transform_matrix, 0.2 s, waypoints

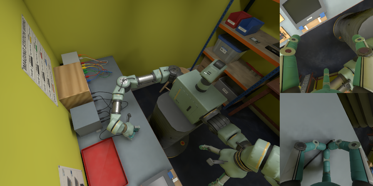R 440 -33 805, -53 13 -84, -21 94 27, 8, tips 0 -10 133, 12 7 131, -10 6 133. L 270 336 1125, 0 0 -100, 0 -100 0, 142, tips 0 82 147, 71 -41 147, -71 -41 147. Base. Camera 620 194 1714, -34 -45 -82, -87 49 9
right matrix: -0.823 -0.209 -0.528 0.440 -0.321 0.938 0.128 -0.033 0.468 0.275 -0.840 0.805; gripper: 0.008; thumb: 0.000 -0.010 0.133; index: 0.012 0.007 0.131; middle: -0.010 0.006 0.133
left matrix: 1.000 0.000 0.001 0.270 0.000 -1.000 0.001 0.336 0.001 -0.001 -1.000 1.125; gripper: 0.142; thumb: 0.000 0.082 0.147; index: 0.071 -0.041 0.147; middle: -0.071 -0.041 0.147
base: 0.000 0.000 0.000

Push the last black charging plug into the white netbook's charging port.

right matrix: -0.821 -0.210 -0.530 0.439 -0.321 0.938 0.127 -0.034 0.471 0.274 -0.838 0.807; gripper: 0.000; thumb: 0.000 -0.008 0.131; index: 0.009 0.005 0.130; middle: -0.005 0.003 0.130
left matrix: 1.000 0.000 -0.002 0.270 0.000 -1.000 -0.003 0.335 -0.002 0.003 -1.000 1.126
